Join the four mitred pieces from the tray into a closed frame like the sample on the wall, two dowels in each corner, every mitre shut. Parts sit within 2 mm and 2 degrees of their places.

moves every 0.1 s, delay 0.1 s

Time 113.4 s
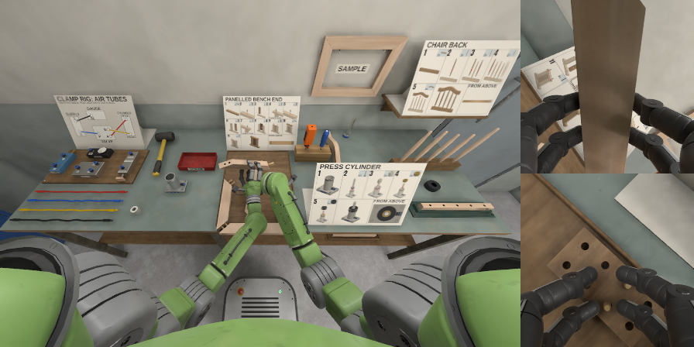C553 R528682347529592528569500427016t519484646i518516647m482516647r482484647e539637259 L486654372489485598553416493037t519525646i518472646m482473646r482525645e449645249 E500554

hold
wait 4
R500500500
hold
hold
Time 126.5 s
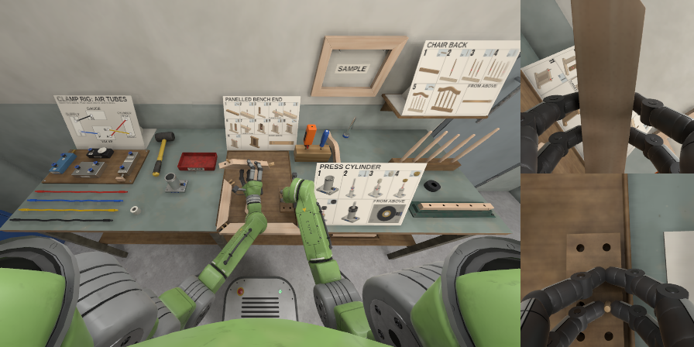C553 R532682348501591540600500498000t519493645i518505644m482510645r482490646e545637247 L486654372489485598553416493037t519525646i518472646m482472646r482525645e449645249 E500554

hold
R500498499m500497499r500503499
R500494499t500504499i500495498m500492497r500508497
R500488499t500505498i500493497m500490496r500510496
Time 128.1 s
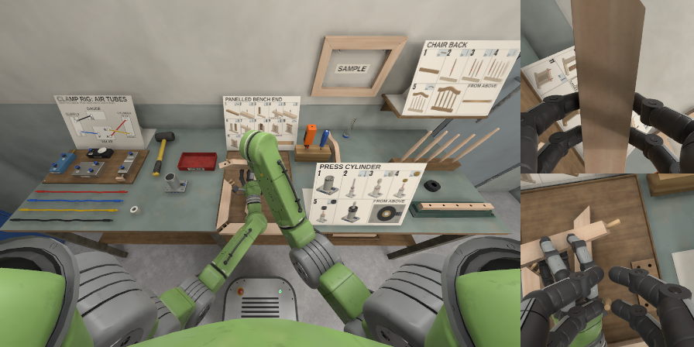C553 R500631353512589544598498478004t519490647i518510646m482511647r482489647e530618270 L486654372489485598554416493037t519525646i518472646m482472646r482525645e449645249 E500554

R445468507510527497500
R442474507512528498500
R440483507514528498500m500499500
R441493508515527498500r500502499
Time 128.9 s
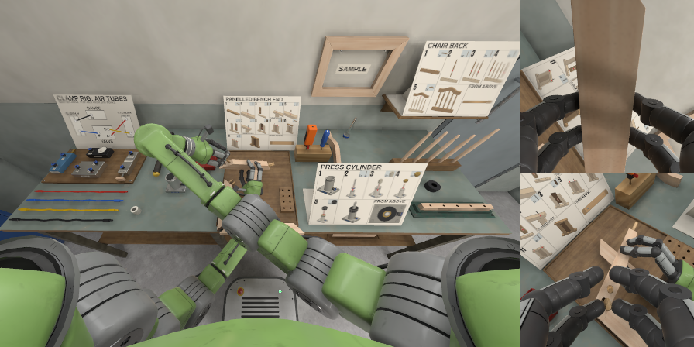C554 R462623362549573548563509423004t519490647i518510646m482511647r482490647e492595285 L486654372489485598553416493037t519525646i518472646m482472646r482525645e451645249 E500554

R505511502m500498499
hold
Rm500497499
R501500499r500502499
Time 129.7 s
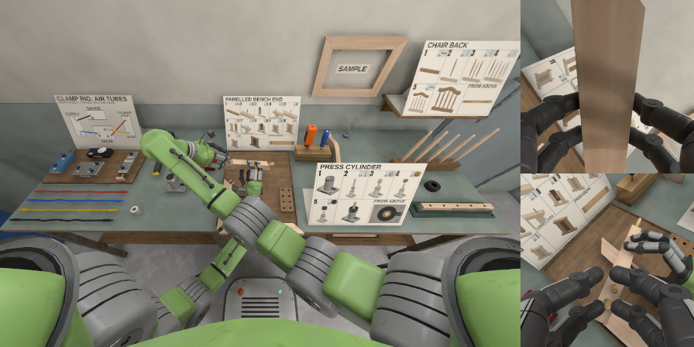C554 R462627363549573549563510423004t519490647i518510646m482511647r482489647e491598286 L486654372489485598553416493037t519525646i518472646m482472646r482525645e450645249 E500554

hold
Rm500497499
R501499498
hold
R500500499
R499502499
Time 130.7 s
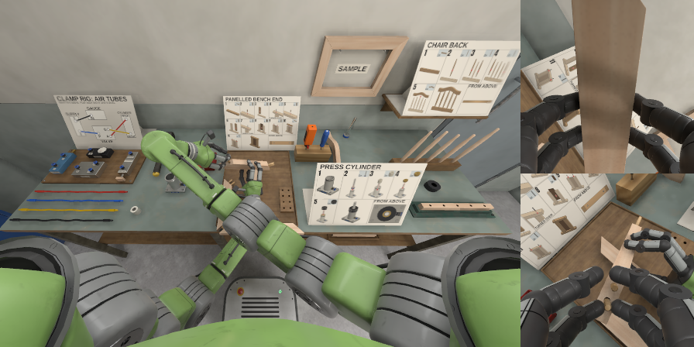C554 R462628363549573549563509423004t519490647i518510646m482510647r482490646e491599286 L486654372489485598553416493037t518525646i518473646m482472646r482525645e450645249 E500554

Rr500502499
hold
R500499498r500503500
Rm500497498
hold
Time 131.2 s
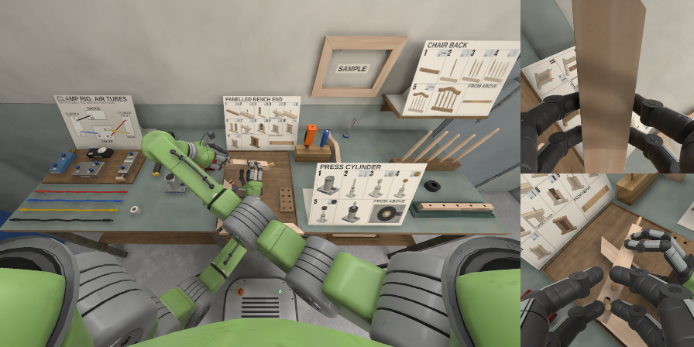C554 R462628363549573549563510423004t519490647i518510646m482510647r482489646e491599286 L486654372489485598553416493037t518525646i518473646m482472646r482525645e450645249 E500554

hold
R502500500m500497499
R503502501
R503503501
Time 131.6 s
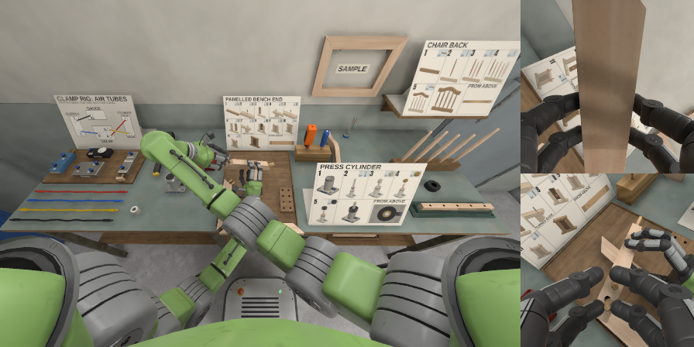C553 R462628363549573549563510423004t519490647i518510646m482510646r482489647e491599286 L486654372489485598553416493037t518525646i518473646m482472646r482525645e450645249 E500554

R503503500
R502502499
R502502499m500497500
hold
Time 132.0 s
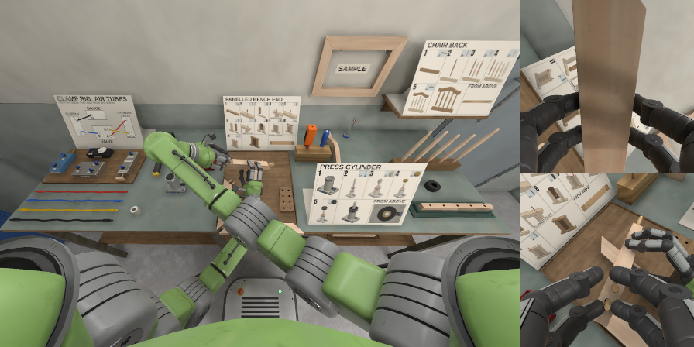C554 R462630364549573549563509423004t519490647i518510646m482510646r482489647e491599286 L486654372489485598553416493037t518525646i518473646m482472646r482525645e450645249 E500554

hold
hold
R501500499r500504499
R501501500
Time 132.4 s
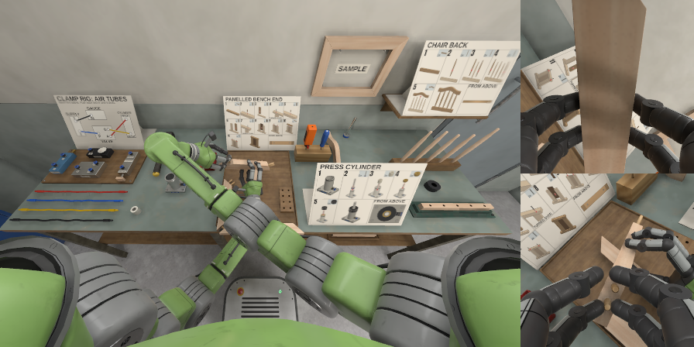C554 R462630364549573549563510423004t519490647i518510646m482510647r482489647e491600286 L486654372489485598553416493037t518525646i518473646m482472646r482525645e450645249 E500554

hold
Rm500497498
hold
Rr500503498
Rt500497500i500503500m500500499r500500498
Rt500492500i500509500m500507499r500494498
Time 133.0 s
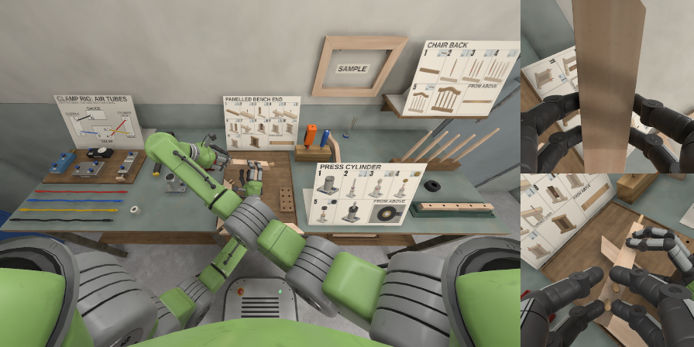C554 R462630364549573549563510423006t519489647i518511646m482511646r482490646e491600286 L486654372489485598553416493037t518525646i518473646m482472646r482525645e450645249 E500554

R501498498t500487500i500514500m500514499r500486499
R500494497t500484500i500517500m500520500r500480500
R499490496t500486500i500515500m500517501r500483501
R497481493m500510501r500490501
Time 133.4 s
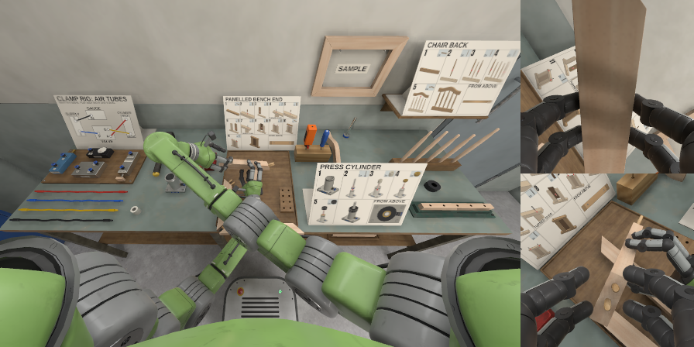C554 R462629364549573549563510423036t519474647i518525646m482526646r482474645e491599286 L486654372489485598553416493037t518525646i518473646m482472646r482525645e450645249 E500554

R499473490
R516466487
R535464484 L498499498498500499500
R544464484 L485496497491501493500
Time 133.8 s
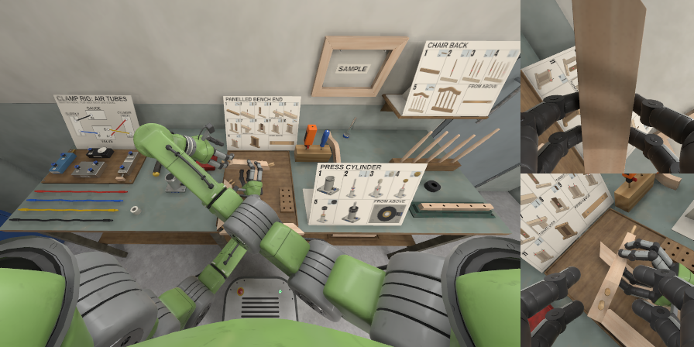C554 R466618359548573549563510423048t519468647i518532646m482532646r482468646e493596284 L486654372489485598553416493037t518525646i518473646m482472646r482525645e450645249 E500554

R544465485500501500500 L472493496482503486500
R542468485500502500500 L466491494479503482500
R540471486501504501500 L467490494479502482500
R540483489503509507500 L469492495477501481500
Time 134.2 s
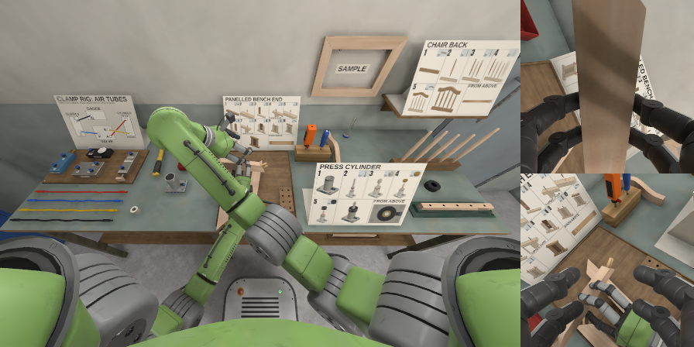C553 R482604353547573550563512423049t519468647i518532646m482532646r482468646e503594278 L474652371492512599536408514037t518525646i518473646m482472646r482525645e445642241 E500554

R539507494508521518500 L471493495475499480500
R536530499512531526500 L474495495474497480500
R529543501513536530500 L478497496473496481500
R521548502512538531500 L481499497472495482500
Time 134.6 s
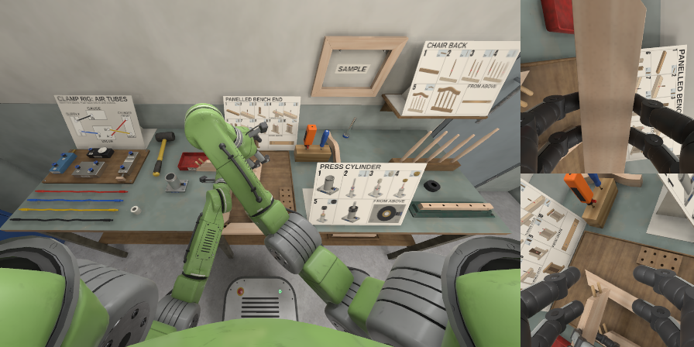C553 R497609352541579546529537412049t519468647i518532646m482532646r482468646e514600276 L461651370498548588509413548037t518525646i518473646m482472646r482525645e445634240 E500554

R513550502510539530500 L483499496471493483500
R507552501508540529500 L486501496471491484500
R502553501507541529500 L490503496471489485500e500464543
R498555501506541528500 L493505496470488487500
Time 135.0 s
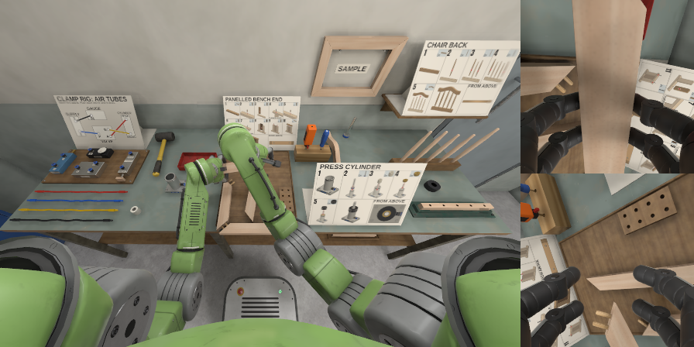C553 R501631352528588539459547422049t519468647i518532646m482532646r482468646e521618276 L455653368506579562484440578037t518525646i518473646m482472646r482525645e447628253 E500554

R494556502505541526500 L497506496469487489500
R489559501503541525500 L500507498470487491500
R485558501501540524500 L504509498470486492500
R482557501499539522500 L505508497474488495500
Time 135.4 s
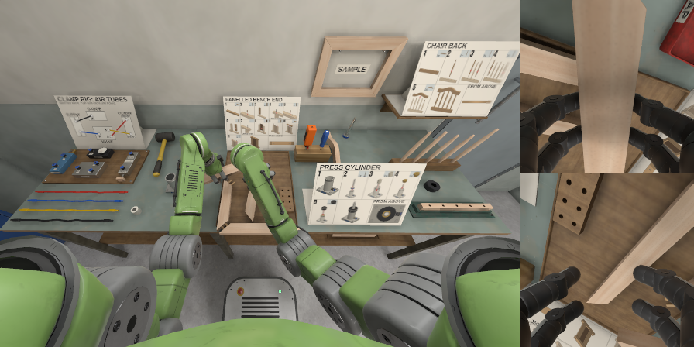C554 R497656353515593532410526466049t519468647i518532646m482532646r482468646e524635277 L454658365512596524462482591037t518525646i518473646m482472646r482525645e447615272 E500554

R479556501499538520500 L504502498485493498500
R480547499499531517500 L502499498
R489526497499517510500
R497508497500505504500
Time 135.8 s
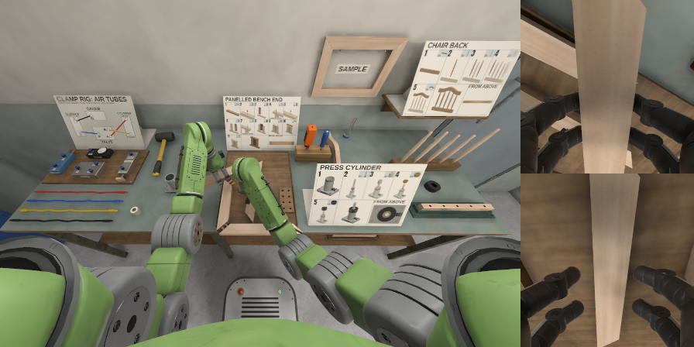C554 R489677353505597526401501513049t519468647i518532646m482532646r482468646e525639275 L455659364514599506454501589037t518525646i518473646m482472646r482525645e447609283 E500554

R501501498
hold
hold
hold
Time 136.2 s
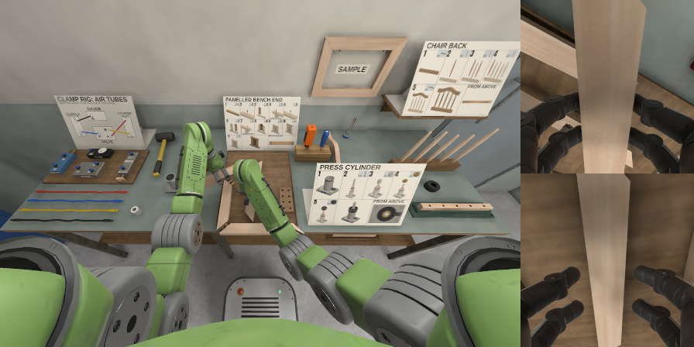C554 R488677354503597526401500514049t519468647i518532646m482532646r482468646e526639275 L455659364514599507454500589037t518525646i518473646m482472646r482525645e447609284 E500554

R501500499 L501499499
R501500499 L502499499
hold
L501499499
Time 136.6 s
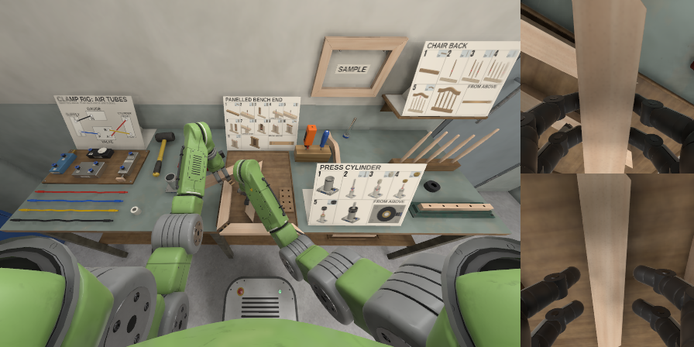C554 R489678354503597526401500514049t519468647i518532646m482532646r482468646e526639275 L455659364514599507454500589037t518525646i518473646m482472646r482525645e447609284 E500554

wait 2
R500507500496500501500
R500516500492500501500
R501519500493500501500
R501516500
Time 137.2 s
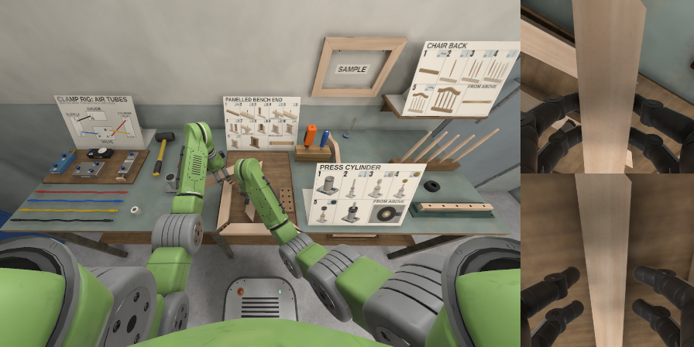C554 R488681354503598520401500514049t519468647i518532646m482532646r482468646e525638277 L455659365514599507454500589037t518525646i518473646m482472646r482525645e447609284 E500554

R500514499499500500500
R500513498
R501509498
hold
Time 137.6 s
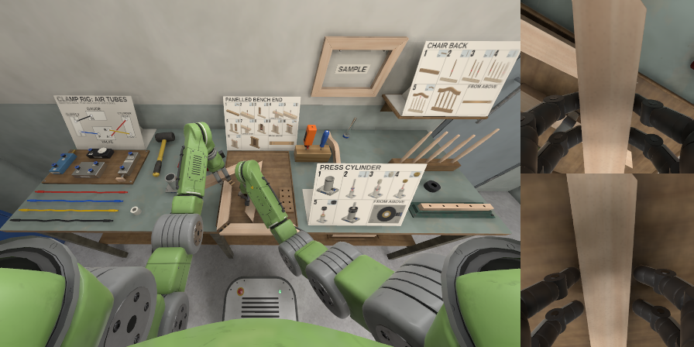C554 R488688354503599517401500514049t519468647i518532646m482532646r482468646e525638277 L455660364514599507454500589037t518525646i518473646m482472646r482525645e447609283 E500554

hold
hold
Rt500504500i500496500m500496500r500504500
Rt500505500m500495500
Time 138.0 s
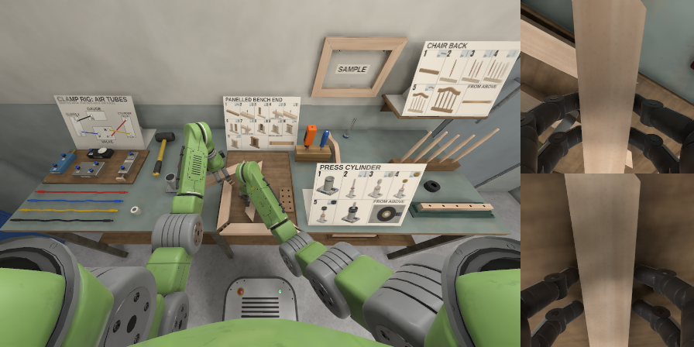C554 R488689354502598517401500514049t519468647i518533646m482532646r482468646e526638277 L455660364514599507454500589037t518525646i518473646m482472646r482525645e447609284 E500554

Rt500505500i500495500r500504500
Rt500501500i500495500m500495500r500504500
Rm500501500r500499500
Rt500511497i500486496m500485496r500514496
Rt500526491i500467487m500466486r500534487
Rt500537482i500452473m500451472r500548473
Ri500452473m500451472r500548473
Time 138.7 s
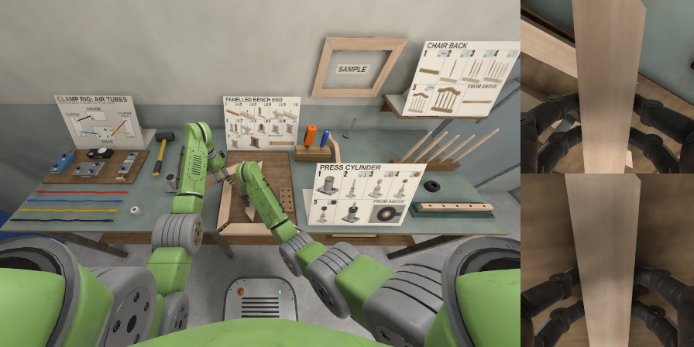C554 R489689354503599517401500514037t519474646i518527646m482527646r482474646e526638277 L455660364514599507454500589037t518525646i518473646m482472646r482525645e447609284 E500554

hold
hold
Rm500451472
hold
R500498499
hold
hold
R500498499
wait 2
R501489499 L496497498
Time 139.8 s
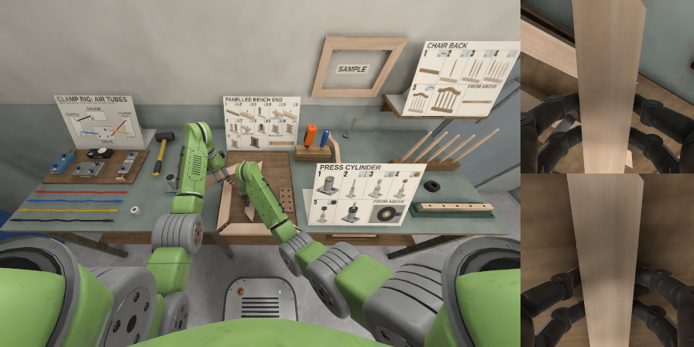C554 R488689354503599517401500514037t519475646i518528646m482527646r482474645e526638277 L455659364514599507454500589037t518525646i518473646m482472646r482525645e447609284 E500554

R501478499 L490495498
R500470500 L483497494
R502469499 L478500488
R522476505500493500500 L482504483
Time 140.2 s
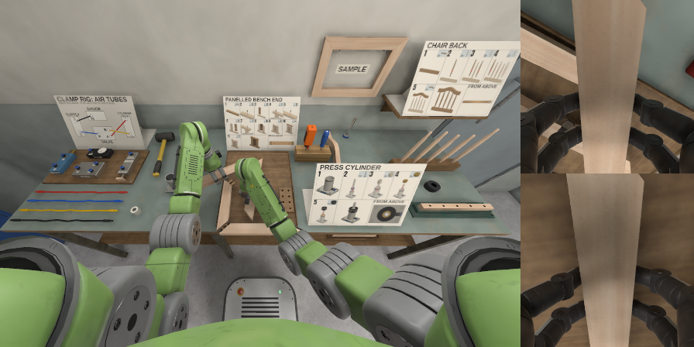C554 R488682353502599517401500514037t519475646i518528646m482527646r482474646e525637278 L451659364514599507454500589037t518525646i518473646m482472646r482525645e445609283 E500554

R546488511500484500500 L491508481
R554496517500480500500 L502511481
R547497521501481500500 L512512481
R532496525501483500500 L519512481
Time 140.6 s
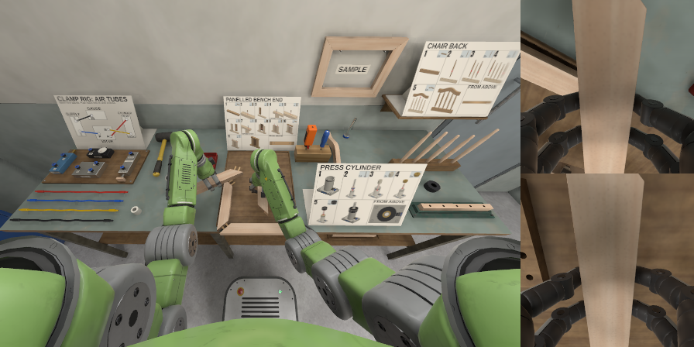C554 R503676358499599517400499496037t519475646i518528646m482527646r482474646e532638279 L446662357514599507454500589037t518525646i518473646m482472646r482525645e445612276 E500554

R518494528501484499500 L523513479499499500500
R502493531501484499500 L527511478
R489493534501485500500 L530509477
R474492538501485500500 L535507477
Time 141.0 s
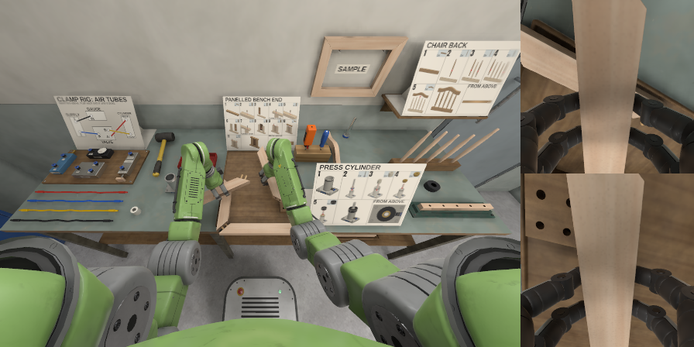C554 R511674370495599516404500471037t519475646i518528646m482527646r482474646e533634288 L455668348513599506453500588037t518525646i518473646m482472646r482525645e446616267 E500554

R464492539501486500500 L541507476
R471493527501490500500 L549507476
R486495511 L553507475e507505487
R494497494 L539504482e504502493
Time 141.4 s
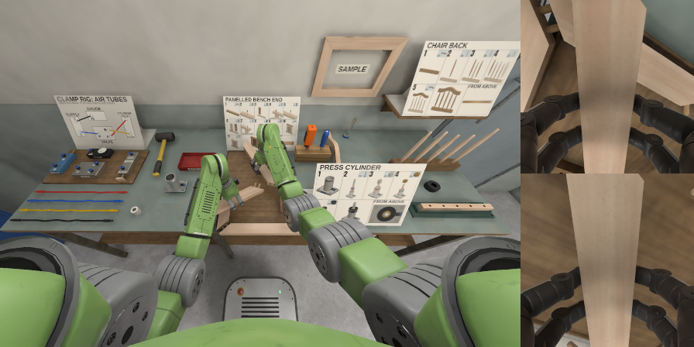C554 R500672385492599514412500453037t519475646i518528646m482527646r482474646e527621302 L472671338513599507453500588037t518525646i518473646m482472646r482525645e450619259 E500554

R496497483 L518500491
R497498485
R498499493 L499499499
hold
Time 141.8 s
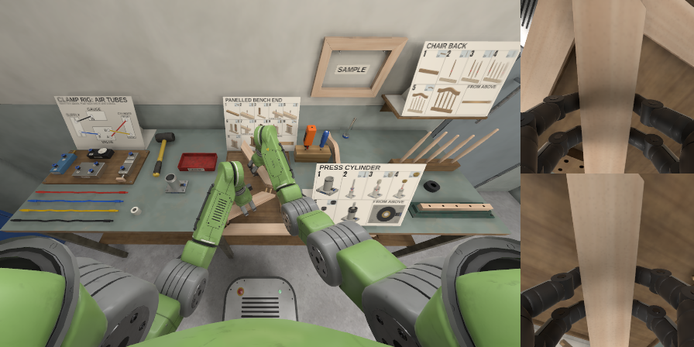C553 R498672381492599515412500453037t519475646i518528646m482527646r482474646e526624300 L482673334513599506453500588037t518525646i518473646m482472646r482525645e450620257 E500554

Lt501466485i499550469m499551472r499453471
hold
hold
R501498498501500501500 L501498498
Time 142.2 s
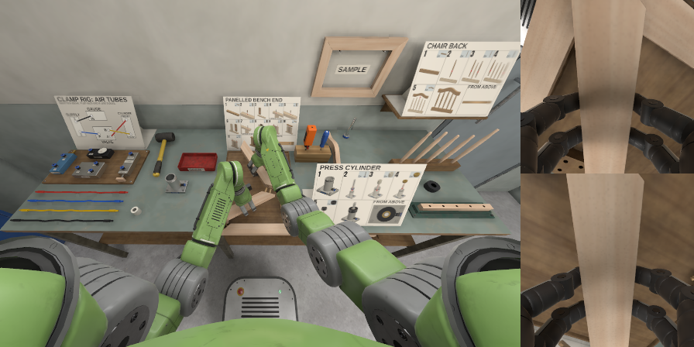C554 R498672381492599515412500453037t519475646i518528646m482527646r482474646e527623299 L482673334514599506453501588037t519525646i518473646m482473646r482525645e451620257 E500554

L501498498
hold
hold
R498500497501500500500 L500499499
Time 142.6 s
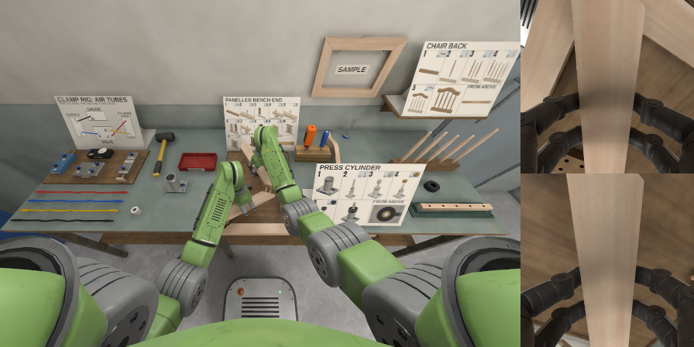C554 R498672381491598516412500453037t519475646i518528646m482527646r482474646e527624299 L482673334514599506453501588037t519525646i518473646m482473646r482525645e450620257 E500554

R496500495
R496499494501499500500
R498498494
R499498494
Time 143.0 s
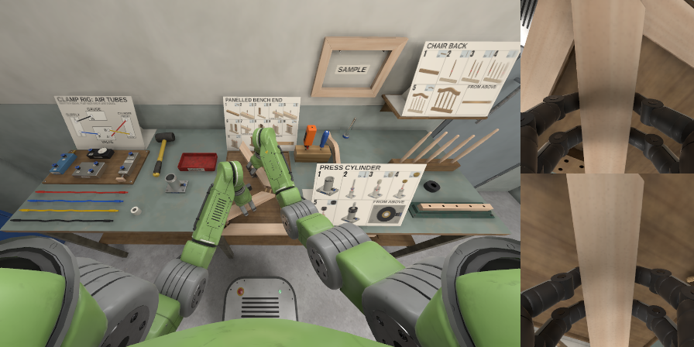C554 R496673380491598516412500452037t519475646i518528646m482527646r482474646e527625298 L482673334514599506453501588037t519525646i518473646m482473646r482525645e450620257 E500554

R499498494
R500499495
hold
hold
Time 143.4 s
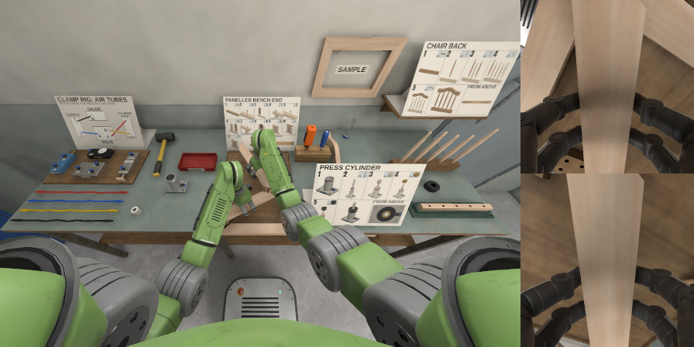C554 R496673378491598516412500452037t519475646i518528646m482527646r482474646e527626296 L482673334514599506453501588037t519525646i518473646m482472646r482525645e450620257 E500554

R500498499
R500498498
R499498496 L501498502
R499499493 L502498504
R498499491 L502498507
R497500489 L503498508
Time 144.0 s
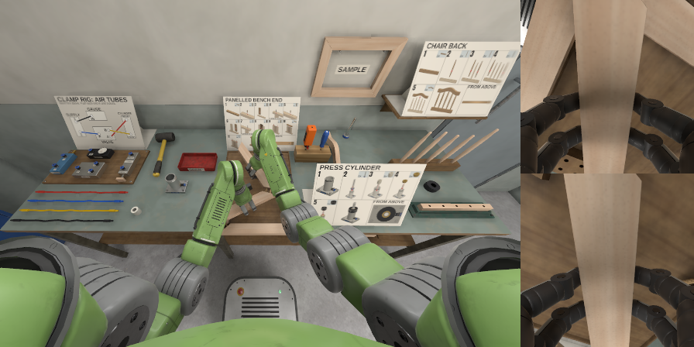C554 R496672378491598517412500452037t518474646i518527646m482527646r482474646e527627296 L482673335514599506454501589037t519525646i518473646m482472646r482525645e451620258 E500554

R498500490 L502497507
Lt499465482i500550472m500552470r500455474
R499501497 L499496500
R500501501 L498497496
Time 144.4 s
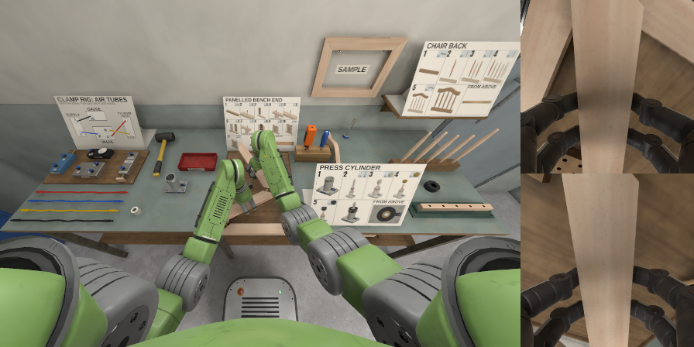C554 R496672377492598518412501452037t518473646i518526646m482526646r482473646e527627294 L483673335514599505454502589037t519524646i518471646m482471647r482523644e451620259 E500554

R501500501 L499498496
hold
hold
Lt500473488i500540482m500542481r500463482
L500498498t500490497i500515496m500516496r500486496
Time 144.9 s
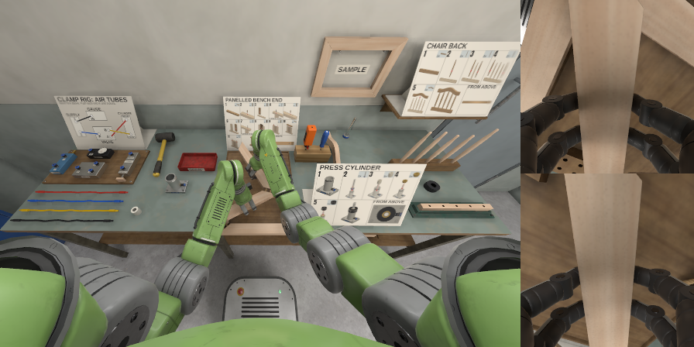C554 R495673377491598516412500452037t519474646i518526646m482526646r482474646e527627296 L482673335514599506453501588037t518524646i518471646m482471647r482524645e451620258 E500554

Lt500501500i500500501m500500501r500500501
Lt500501500i500499500m500499500r500501500
L500498498t500501500i500498500m500498500
L500496498t500501499i500498499m500498499r500501499
